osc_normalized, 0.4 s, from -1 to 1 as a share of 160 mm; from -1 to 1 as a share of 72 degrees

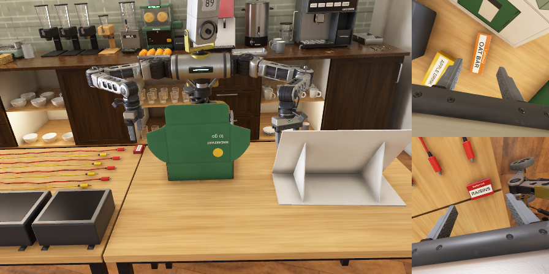R 338 -301 96, 0 0 -100, -99 11 0, 88. L 498 345 95, 13 4 -99, 28 -96 0, 63. Base. Camera 1588 48 702, -89 -2 -46, 0 100 -4

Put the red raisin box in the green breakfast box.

[0.000, 0.000, 0.000, 0.000, 0.000, 0.000, -0.60, -0.004, 0.001, -0.267, 0.000, 0.005, -0.007, -0.14, 0.000, 0.000, 0.000]
